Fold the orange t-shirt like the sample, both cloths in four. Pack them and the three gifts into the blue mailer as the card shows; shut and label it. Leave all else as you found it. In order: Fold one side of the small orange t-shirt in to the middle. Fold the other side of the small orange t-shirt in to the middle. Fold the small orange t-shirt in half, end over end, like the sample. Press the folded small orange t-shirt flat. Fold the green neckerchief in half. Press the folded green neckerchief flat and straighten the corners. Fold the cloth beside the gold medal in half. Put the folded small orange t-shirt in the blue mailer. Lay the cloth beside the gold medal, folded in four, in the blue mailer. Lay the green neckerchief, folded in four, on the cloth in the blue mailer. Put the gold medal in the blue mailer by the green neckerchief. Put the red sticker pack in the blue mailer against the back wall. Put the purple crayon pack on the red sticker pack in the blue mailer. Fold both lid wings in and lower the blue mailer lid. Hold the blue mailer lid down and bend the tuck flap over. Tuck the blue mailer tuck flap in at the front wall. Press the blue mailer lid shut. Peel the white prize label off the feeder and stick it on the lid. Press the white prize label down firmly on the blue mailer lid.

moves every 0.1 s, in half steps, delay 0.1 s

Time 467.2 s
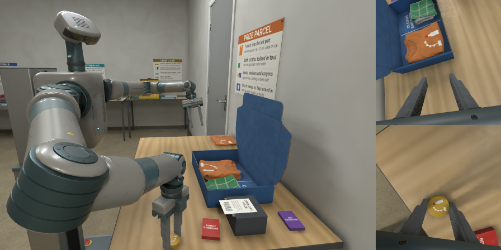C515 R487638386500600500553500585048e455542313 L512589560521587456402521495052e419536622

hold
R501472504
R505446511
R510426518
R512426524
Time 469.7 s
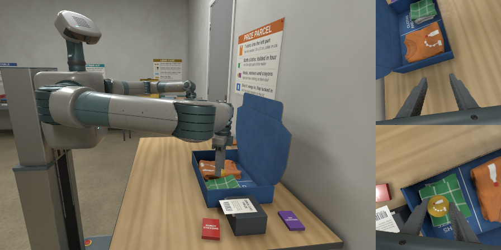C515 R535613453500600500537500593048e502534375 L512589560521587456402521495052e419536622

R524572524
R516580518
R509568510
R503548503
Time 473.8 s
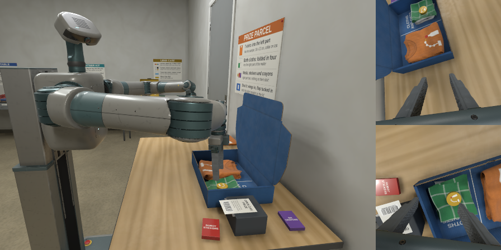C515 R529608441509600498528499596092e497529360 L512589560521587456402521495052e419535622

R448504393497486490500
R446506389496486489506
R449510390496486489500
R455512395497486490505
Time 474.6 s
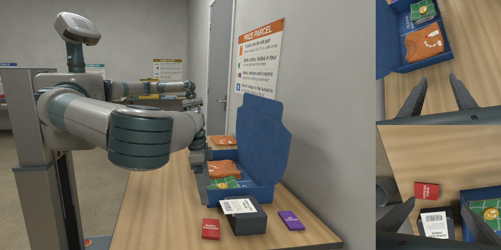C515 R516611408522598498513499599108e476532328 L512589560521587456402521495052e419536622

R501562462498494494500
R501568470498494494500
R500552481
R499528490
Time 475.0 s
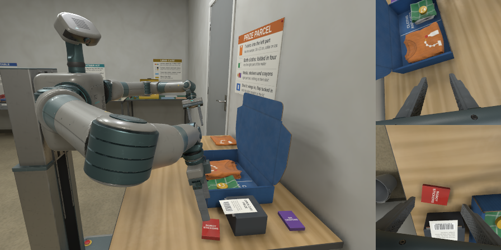C515 R516622401525597498509500600108e472536325 L512589560521587456402521495052e419537622

hold
hold
hold
hold
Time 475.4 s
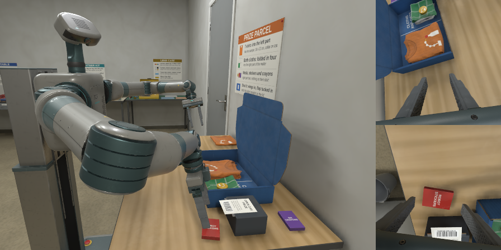C515 R516624401526597498508500600108e472537324 L512589560521587456402521495052e419536622

hold
R500498500
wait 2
R502510499502500499497
R504522499
R508534498500502500500
R510540497500502500497
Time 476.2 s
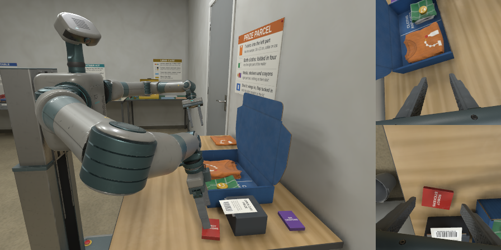C515 R517626401526597498508500600105e472538325 L512589560521587456402521495052e419536622

R509544495
R509544495
R509540495
R507534496499502498500
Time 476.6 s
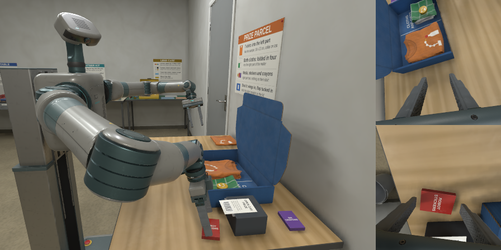C515 R519634400526597498509500600102e473542326 L512589560521587456402521495052e419536622

R504522499
R502510499500502500497
R500502500500500500500
hold
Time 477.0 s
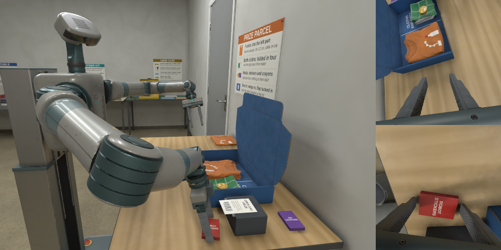C515 R520638400526597497510500599099e473544327 L512589560521587456402521495052e419536622

hold
hold
hold
R497498499500500500497
hold
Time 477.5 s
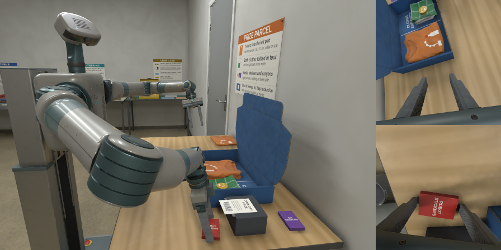C515 R520638400526597497510500600096e473544327 L512589560521587456402521495052e419536622

R497498499500500500497
hold
R500498500500500500497
hold
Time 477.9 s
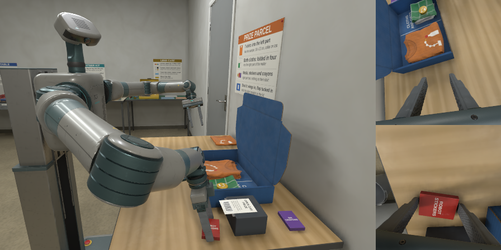C515 R520638400526597497510500600090e473544327 L512589560521587456402521495052e419536622

R500498500500500500497
hold
R497498499500500500497
hold
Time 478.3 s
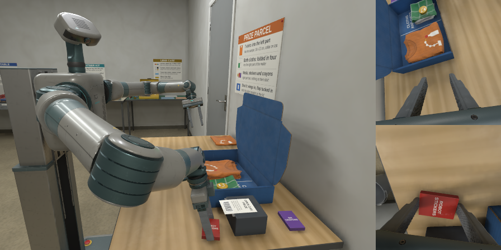C515 R520638400526597497510500600085e474544327 L512589560521587456402521495052e419536622

R497498499500500500497
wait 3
R484476501
R471454503
R465432509
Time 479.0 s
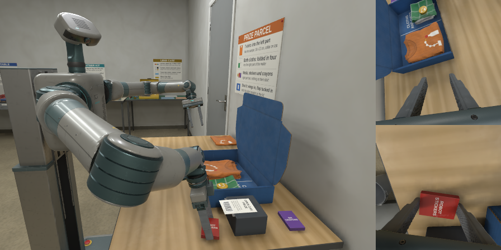C515 R518635400526597497510500600084e473542326 L512589560521587456402521495052e419536622

R469424514e498464492
R476416524500498500500e507460502
R484408534500496500500e516458512
R487410546e529458525
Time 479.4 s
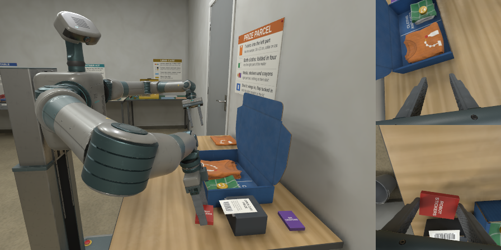C515 R514621403526597498509500600084e473536326 L512589560521587456402521495052e419536622

R490418555500494500500
R497440566500494500500
R507462575500492500500
R525478587500492500500
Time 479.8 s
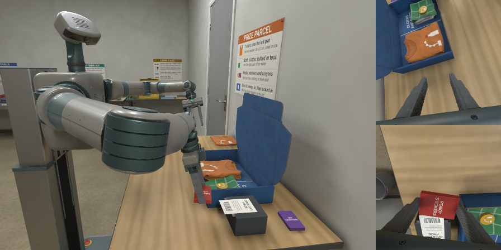C515 R513610414526597498506500600084e480531333 L512589560521587456402521495052e419536622

R543486598500490500500
R563490606500490500500
R573492607500490500500e566494603
R582492600502490499500e558494599 Le504502499
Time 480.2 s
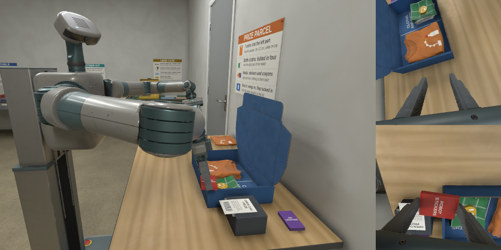C515 R524608434525597500499501600084e491530349 L512589560521587456402521495052e419536622

R584494589502490499500e548496592
R589498577501490497500e541502584 Le506506498
R595498571501490497500
R599502563501490497500
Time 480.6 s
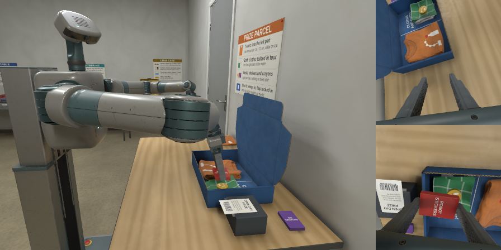C515 R538608446525597501494500600084e499530364 L512589560521587456402521495052e419536622

R603502560501490497500
R598506553501490497500
R594508546501490497500
R584512534501492497500
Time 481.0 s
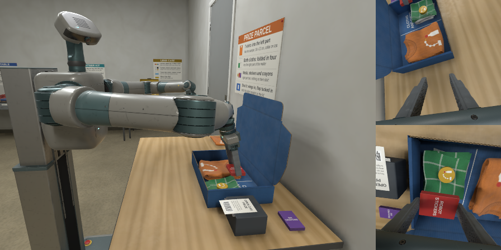C515 R555609456525597503488500599084e503531377 L512589560521587456402521495052e419536622

R575518525501494497500
R565534515
R558550511
R548566506
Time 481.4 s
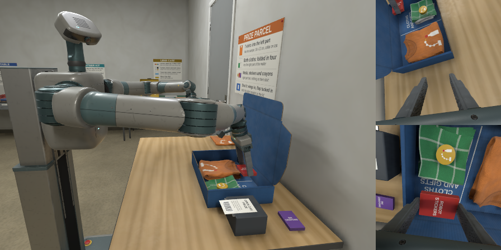C515 R568616461525597504486500599084e505535386 L512589560521587456402521495052e419536622

R540570502
R527550498
R512526498
hold
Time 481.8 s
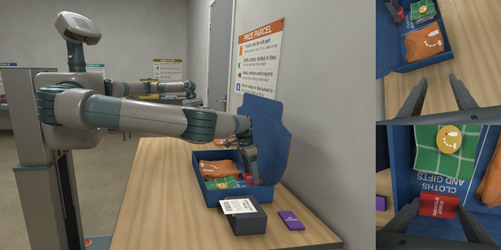C515 R572624461525597504486500599084e505541391 L512589560521587456402521495052e419536622

hold
hold
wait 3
R499496496
hold
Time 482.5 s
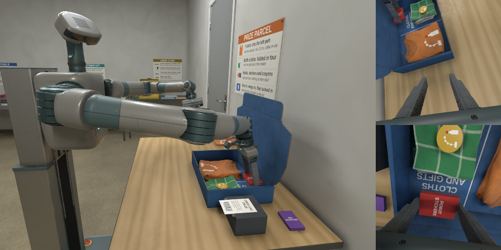C515 R572624461526597504486500599084e505542391 L512589560521587456402521495052e419536622

hold
hold
R497510499
R497520499
R498532501
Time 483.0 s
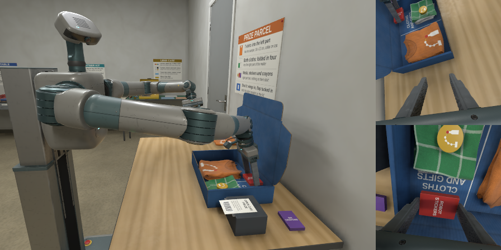C515 R572625461526597504486500599084e505542391 L512589560521587456402521495052e419536622

R501536502
R501540502
R500540500
R500538500
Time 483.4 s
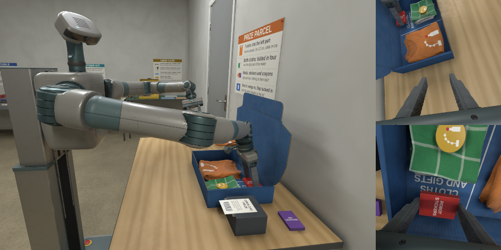C515 R573631461526597504486500599084e504546393 L512589560521587456402521495052e419536622

R500532500
R500520500
hold
hold
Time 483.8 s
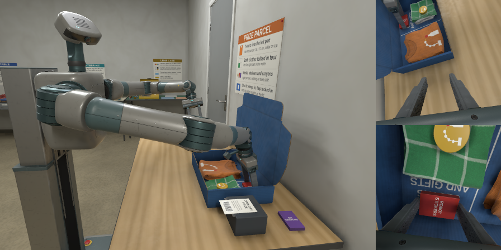C515 R573637462526597504486500599084e504549394 L512589560521587456402521495052e419536622

hold
R497498499500500500509
hold
R495494497
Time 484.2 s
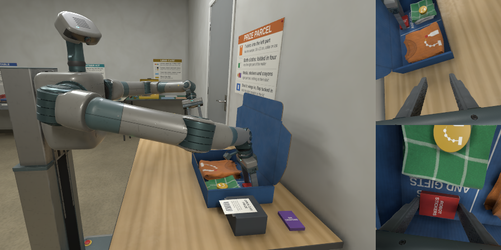C515 R573637462526597504486500599093e504549394 L512589560521587456402521495052e419536622

R491472497
R484446495499500498500
R479426494
R475420495
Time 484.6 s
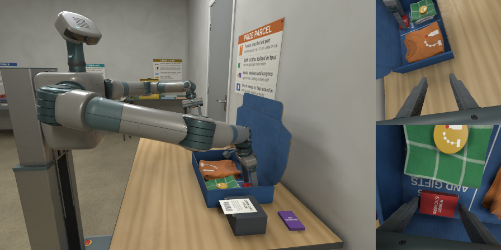C515 R571630461527596504486500599093e504545391 L512589560521587456402521495052e419536622

R477418495501500497500
R480422496
R484444497
hold
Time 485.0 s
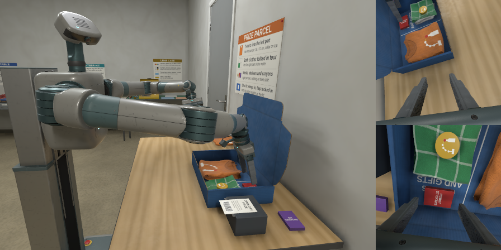C515 R568619461528596504486500599093e505537387 L512589560521587456402521495052e419536622

hold
hold
hold
hold
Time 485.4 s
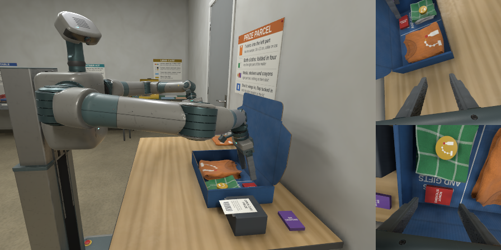C515 R568617461528596504486500599093e505537386 L512589560521587456402521495052e419536622

R499484475501500496503
R502470453501502491506
R508462431503502489500
R510466419502504487500
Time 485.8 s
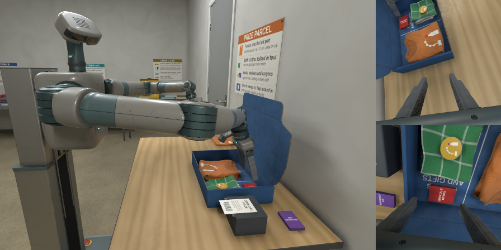C515 R568612453532595504487500599099e503535380 L512589560521587456402521495052e419536622

R514478410502504487500
R520488402501504489504
R523496392501504491500
R525502385501506491500e470502424
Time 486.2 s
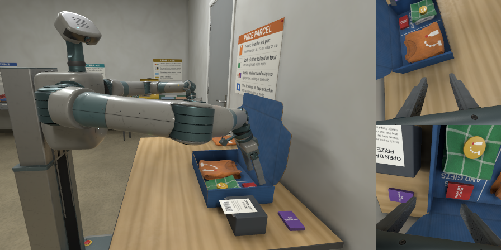C515 R572610437538592504489500599103e499534366 L512589560521587456402521495052e419536622

R525506385501506491500e470500430 Le506502498
R527508391501506491500e473504439
R528514408500504492500
R529520426500504494503
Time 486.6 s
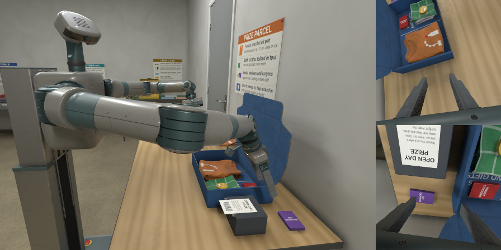C515 R576612421542590504492500600103e494534354 L512589560521587456402521495052e419536622

R537536444500502494500
R546552458
R552564471
R553564481499502498500
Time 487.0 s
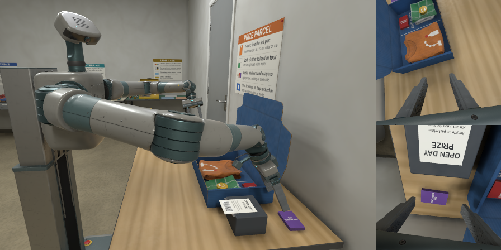C515 R584620413545589504492500600106e493539353 L512589560521587456402521495052e419536622

R536546489
R518524497
hold
hold
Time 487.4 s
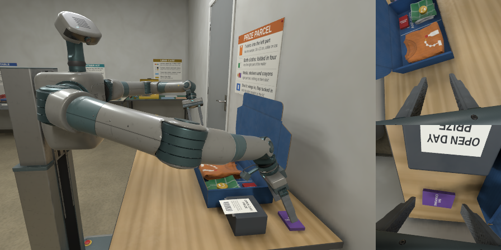C515 R589626412545589503493500600106e495543357 L512589560521587456402521495052e419536622

hold
R497498499
R502504499
R506512498
R511522501500500500497
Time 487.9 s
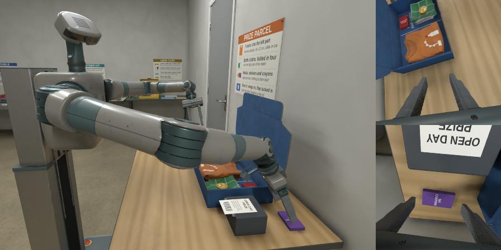C515 R589627412545589503493500600106e495543357 L512589560521587456402521495052e419536622

R515530500
R517534501
R519534500
R519534500
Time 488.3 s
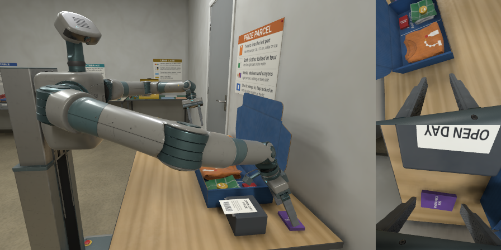C515 R592632412545589503493500600103e496547361 L512589560521587456402521495052e419536622

R516532499
R512524498
hold
hold
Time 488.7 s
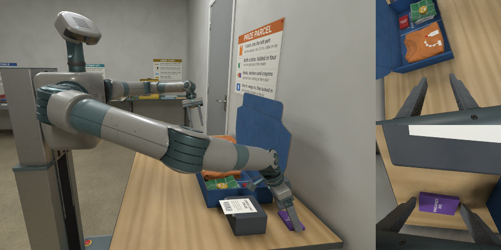C515 R595637412545589503493500600103e497550365 L512589560521587456402521495052e419536622

hold
hold
R497498499499500498497
hold
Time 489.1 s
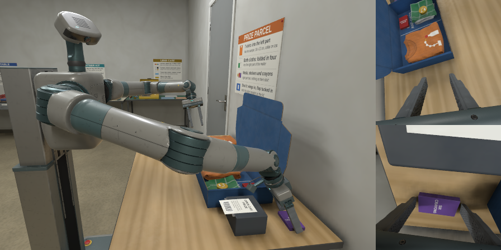C515 R595637412545589503493500600100e497550365 L512589560521587456402521495052e419536622

R497498499500500500497
hold
R499498498502500499497
hold
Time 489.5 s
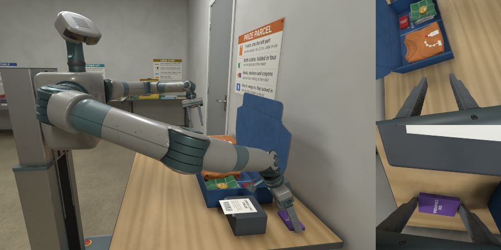C515 R595637412545589503493500600094e497550365 L512589560521587456402521495052e419536622

R497498499500500500497
R497498499500500500500
R497498499500500500497
R497498499
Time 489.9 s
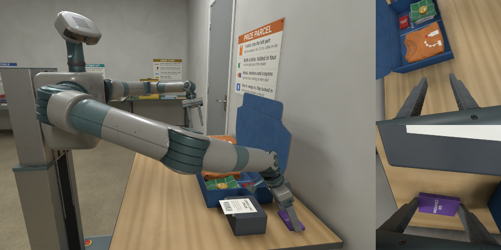C515 R595638412545589503493500600090e497550364 L512589560521587456402521495052e419536622

R497498499500500500497
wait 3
R486476496
R474454496
R461432495
R451426497
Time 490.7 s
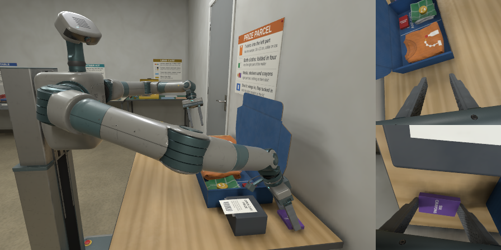C515 R593633412545589503493500600089e496546360 L512589560521587456402521495052e419536622

R444416501
R439410505
R437412513500498500500
R439420525
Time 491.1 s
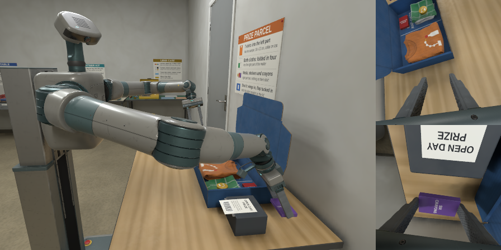C515 R582618412546589503493500600089e492538351 L512589560521587456402521495052e419536622

R451444545501496502500
R461466564501496502500
R471484589501494502500
R471490608e532490563
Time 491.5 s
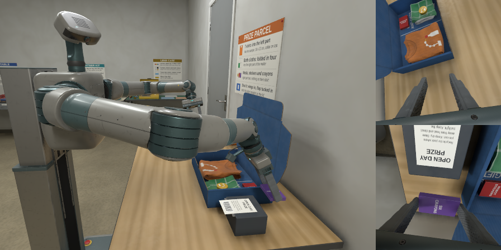C515 R576610420546589504491500600089e493535352 L512589560521587456402521495052e419536622

R470492618500494500500
R471494622500494500500
R476498623500494500500
R481506621
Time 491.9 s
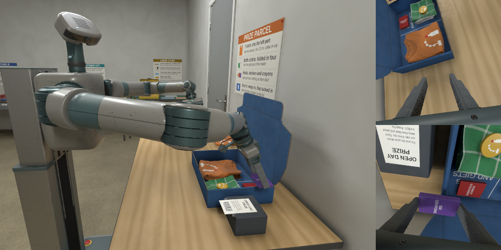C515 R571610440545589505488500599089e499533365 L512589560521587456402521495052e419536622

R490516610500496500500
R498526595
R505538563
R511552534502498499500
